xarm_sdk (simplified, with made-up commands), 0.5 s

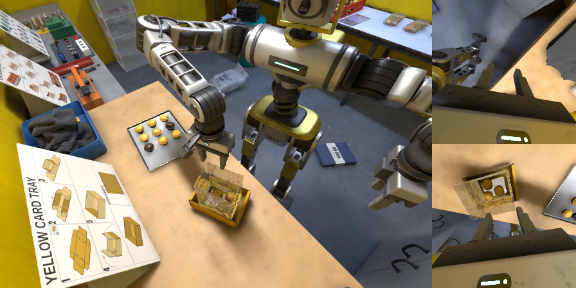R 424 -42 192, 0 0 -100, 18 -98 0, 52. L 287 341 212, 0 0 -100, 99 16 0, 44. Base. Camera 669 180 689, -47 -40 -79, -60 80 -4
right.set_servo_cartesian([423.9, -41.6, 192.2, -179.9, -0.1, 10.2])
right.set_gripper_position(401)
left.set_servo_cartesian([286.8, 341.5, 211.7, -179.9, 0.0, 99.3])
left.set_gripper_position(341)
base.move(0.0, 0.0, 0.0)

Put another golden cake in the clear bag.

right.set_servo_cartesian([384.6, -150.8, 157.7, -180.2, 0.3, 14.6])
left.set_servo_cartesian([286.9, 341.3, 211.8, -179.9, 0.0, 99.3])
